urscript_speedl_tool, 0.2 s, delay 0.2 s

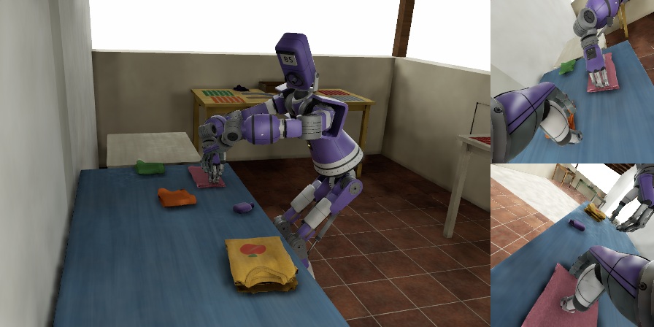R -109 730 1900, 0 100 0, 27 0 -96, 48, tips 15 15 124, 21 79 125, 4 78 126, -13 79 121. L -94 617 1686, 0 100 0, 74 0 -67, 36, tips 14 -21 124, 21 -72 125, 4 -72 126, -13 -73 121. Base. Camera 1560, 1 32 95, 100 -5 0

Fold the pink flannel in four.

speedl(in_tool([0.000, -0.001, 0.012, 0.00, 0.00, 0.00]), a=5) # right
rq_move(127) # right
set_thumb([0.000, 0.000, 0.000]) # right
set_index([0.000, 0.000, 0.000]) # right
set_middle([0.000, 0.000, 0.000]) # right
set_ring([0.000, 0.000, 0.000]) # right
speedl(in_tool([0.000, 0.000, 0.000, 0.00, 0.00, 0.00]), a=5) # left
rq_move(160) # left
set_thumb([0.000, 0.000, 0.000]) # left
set_index([0.000, 0.000, 0.000]) # left
set_middle([0.000, 0.000, 0.000]) # left
set_ring([0.000, 0.000, 0.000]) # left
set_base([0.000, 0.000, 0.00])
